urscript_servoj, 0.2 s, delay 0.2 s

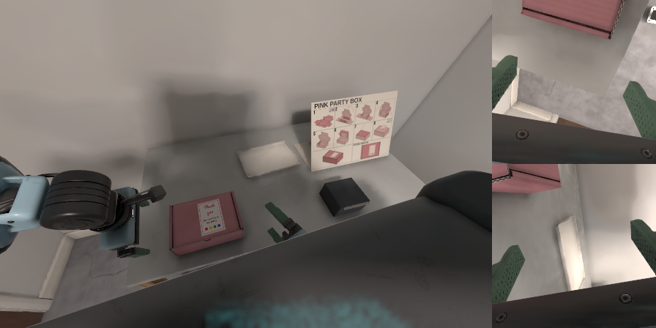R joints 42 55 -102 140 -58 -78 5, 301 -157 924, 94 25 -25, 24 6 97, 110. L joints 119 42 -119 134 74 -69 2, 361 170 981, 21 -1 -98, -98 2 -21, 110. Torso joints 495. Base. Head -17 49. Camera 119 -23 1416, 63 -19 -75, -30 -96 0
servoj([0.7266, 0.9669, -1.7778, 2.4401, -1.0152, -1.3562, 0.0934]) # right
rq_move(0) # right
servoj([2.0835, 0.7414, -2.0775, 2.3302, 1.2833, -1.1964, 0.0330]) # left
rq_move(0) # left
set_torso([0.495])
set_base([0.000, 0.000, 0.0000])
set_head([-0.3000, 0.8507])

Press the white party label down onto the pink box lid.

halt
